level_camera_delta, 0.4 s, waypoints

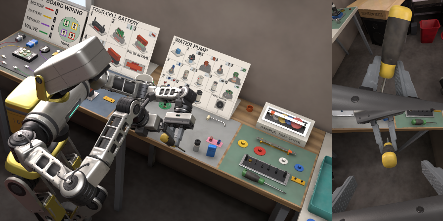R 76 1031 1022, 49 82 30, 84 -37 -39, 110. L 147 1127 1072, -23 42 -88, -84 37 40, 23. Base. Camera 1381, 7 67 74, 99 -11 0

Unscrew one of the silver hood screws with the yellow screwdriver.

R499499501501500500500 L499499501500500500477 B395492587
